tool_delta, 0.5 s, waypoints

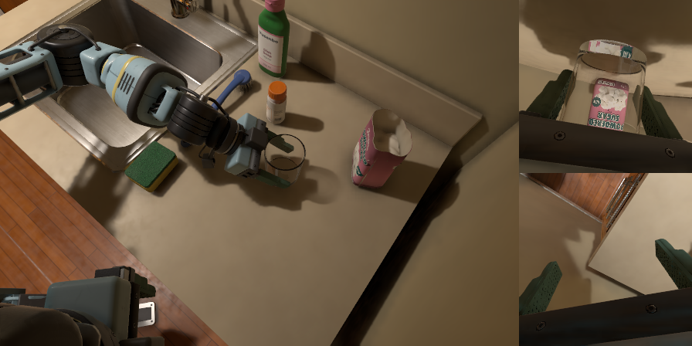R -114 343 -22, 0 100 0, -11 0 99, 110. L 50 572 307, 81 58 -12, 15 0 99, 74. Camera 611, 0 89 45, 100 0 0

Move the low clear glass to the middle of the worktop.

R500500500 L500500496500501501536
